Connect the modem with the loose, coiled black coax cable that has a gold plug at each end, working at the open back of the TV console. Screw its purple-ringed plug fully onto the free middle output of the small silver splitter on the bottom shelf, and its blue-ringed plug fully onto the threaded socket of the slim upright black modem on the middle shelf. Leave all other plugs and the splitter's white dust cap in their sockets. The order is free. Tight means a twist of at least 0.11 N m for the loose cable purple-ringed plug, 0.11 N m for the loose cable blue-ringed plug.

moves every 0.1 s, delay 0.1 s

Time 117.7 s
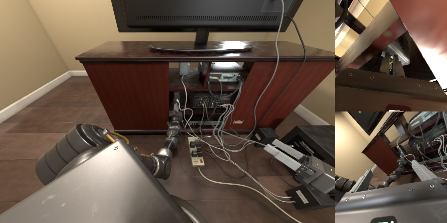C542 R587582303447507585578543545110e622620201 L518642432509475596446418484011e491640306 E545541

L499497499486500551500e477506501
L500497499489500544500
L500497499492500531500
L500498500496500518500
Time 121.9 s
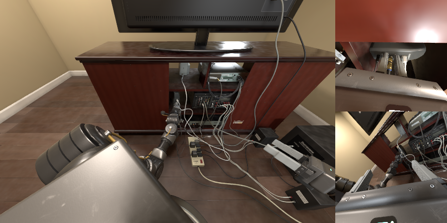C542 R587582303447507585578543545110e622620201 L517641432514511598525403507018e482643307 E545541

L500504500515501448500
L501503500516501445500
L501502500514500451500
L502501499511500461500
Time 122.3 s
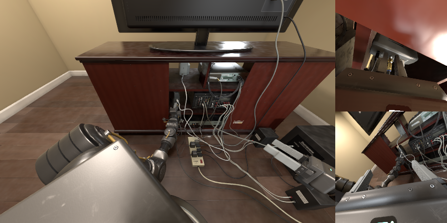C542 R587582303447507585578543545110e622620201 L517642432513484598467406490018e487642305 E545541

L501500499507500476500
L500500500504500487482
hold
hold
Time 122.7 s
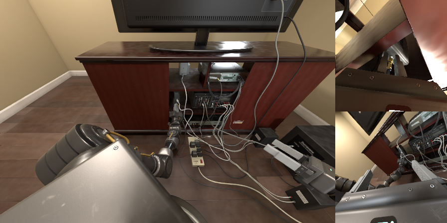C542 R587582303447507585578543545110e622620201 L518642432505470595434428480018e493639308 E545541

hold
L500499500499500503500
L499498500495500520500
L499497500489500539500
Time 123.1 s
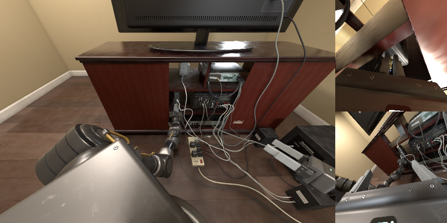C542 R587582303447507585578543545110e622620201 L518642432505470595434427480011e493639308 E545541

L498497500486500552500
L499496499485500554500e472510498
L500497499487500548500
L500498499490500538500
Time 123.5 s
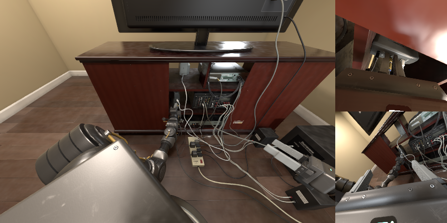C542 R587582303447507585578543545110e622620201 L517641432516495599487401497011e484643305 E545541

L500498499494500524500
L500499500498500513510
L500500500500500505507
hold
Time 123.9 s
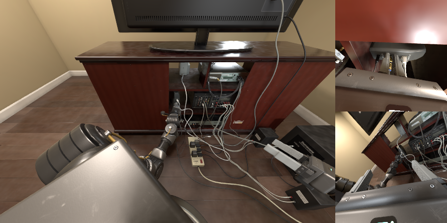C542 R587582303447507585578543545110e622620201 L517640432514512598525403508011e482643307 E545541

hold
L500500500501500497500
L500501500506500480500
L500502500511500461500
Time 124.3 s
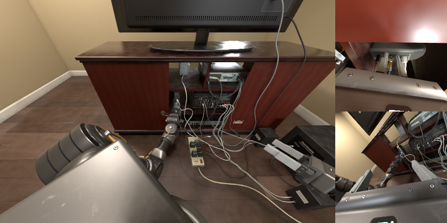C542 R587582303447507585578543545110e622620201 L517640432514512598526404508018e481643307 E545541

L500504500515500448500
L501503500516501445500
L501502500514501452500
L501501499511501462500
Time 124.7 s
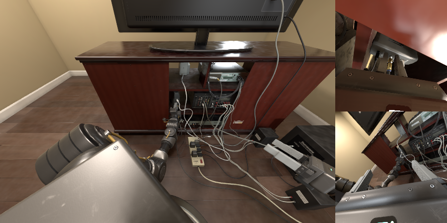C542 R587582303447507585578543545110e622620201 L517642432513484598466406490018e487642305 E545541

L501500499507500476500
L500500500504500487482
hold
hold
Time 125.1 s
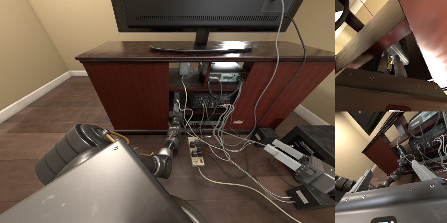C542 R587582303447507585578543545110e622620201 L518642432505469595434427480018e493639308 E545541

L500499500500499500500
L500499500499499503500
L499498500494499520500
L498497500489500539500
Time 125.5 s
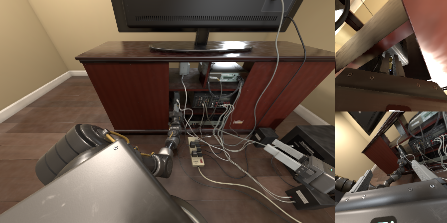C542 R587582303447507585578543545110e622620201 L518642432505470595434427480011e493639308 E545541

L498497500486500552500
L499496499485500554500
L500497499488500547500e481503505
L501498499490501537500
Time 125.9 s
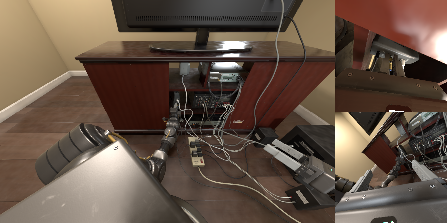C542 R587582303447507585578543545110e622620201 L517641432515495599488401497011e484643304 E545541

L501498500494500524500
L501499500497500513510
L500500500499500505507
hold
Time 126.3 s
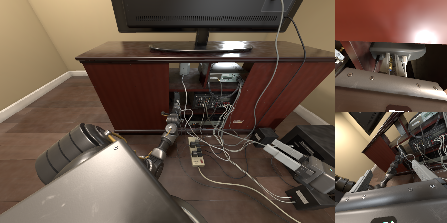C542 R587582303447507585578543545110e622620201 L518641432514512598525403508012e482643307 E545541

L499500500501500500500
L500500500502500497500
L500501501506500480500
L500502501511500461500
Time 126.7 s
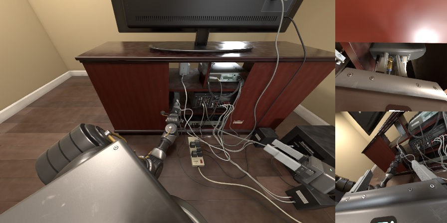C542 R587582303447507585578543545110e622620201 L517641432515511598525403507018e481643307 E545541

L500504500515500448500
L501503499516501445500
L501502499514501452500
L501501499511501462500
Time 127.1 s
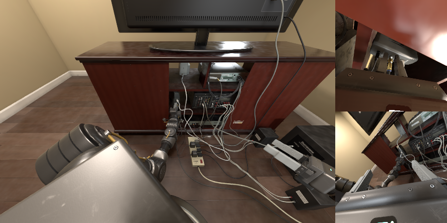C542 R587582303447507585578543545110e622620201 L517642432513484598466407489018e487642305 E545541

L501500500507500476500
L501500500504500487482
hold
hold
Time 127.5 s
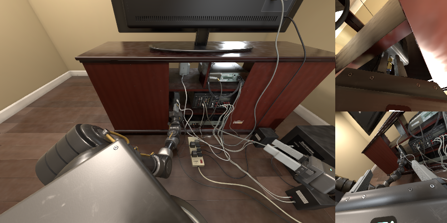C542 R587582303447507585578543545110e622620201 L518642432505469595434428480018e493639308 E545541

hold
L499499500499499503500
L499498500494499520500
L498497500489499539500
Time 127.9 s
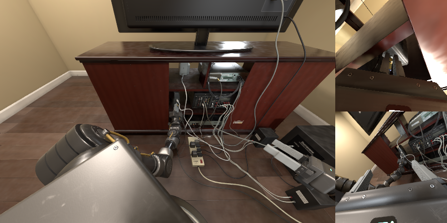C542 R587582303447507585578543545110e622620201 L518642432505469595434428480011e493639308 E545541

L498497500485500552500
L499497499485500554500e471510499
L500497499487500548500
L501498499490501538500
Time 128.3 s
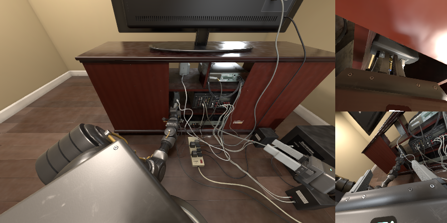C542 R587582303447507585578543545110e622620201 L517641432515495599487401497011e484643305 E545541

L501498500494501524500
L500499500498501513510
L500500500500500505507
L500500500
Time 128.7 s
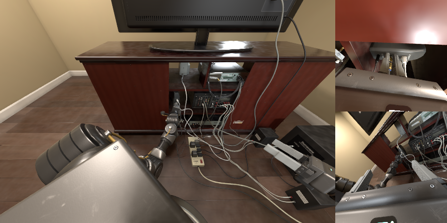C542 R587582303447507585578543545110e622620201 L517640432515512598525403508011e481643307 E545541

hold
L500500500501500497500
L500501500506500480500
L500502500511500461500
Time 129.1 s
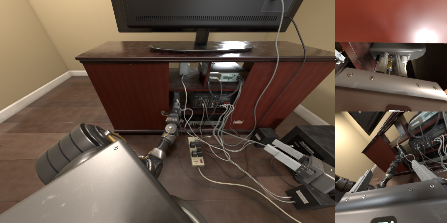C542 R587582303447507585578543545110e622620201 L517640432515512598526404508018e481643307 E545541

L500504500515500448500
L501503500516500446500
L501502500514501453500
L501501499511501462500
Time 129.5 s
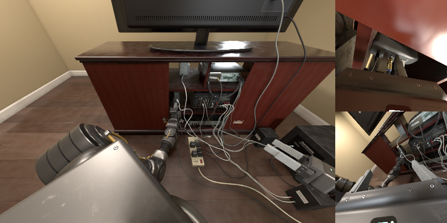C542 R587582303447507585578543545110e622620201 L517642432513484598466407489018e486642305 E545541

L500500500507500475500
L501500500504500487482
L500499500502500495500
hold
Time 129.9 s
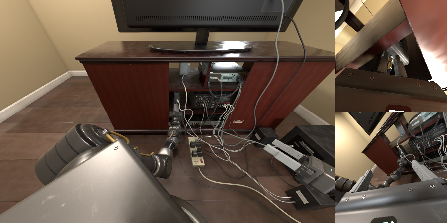C542 R587582303447507585578543545110e622620201 L518642432505469595434428480018e493639308 E545541

hold
hold
hold
L500499500499500504500
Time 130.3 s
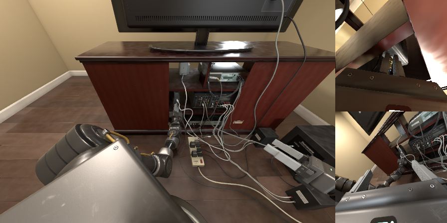C542 R587582303447507585578543545110e622620201 L518642432505469595433429480011e493639308 E545541

L499499501494499520500
L498498501489499539500
L498497500485500552500
L499497499485500554500
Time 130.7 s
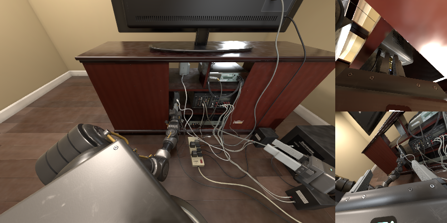C542 R587582303447507585578543545110e622620201 L517642432512482598461409488011e489641306 E545541

L500497499487500548500
L500498499490500538500e489500508
L500498499494500524500
L500498499498501513500
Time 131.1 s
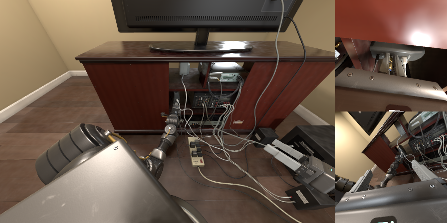C542 R587582303447507585578543545110e622620201 L517641432515509598519402507011e482643306 E545541

L500499500
L500499500500500502500
hold
hold
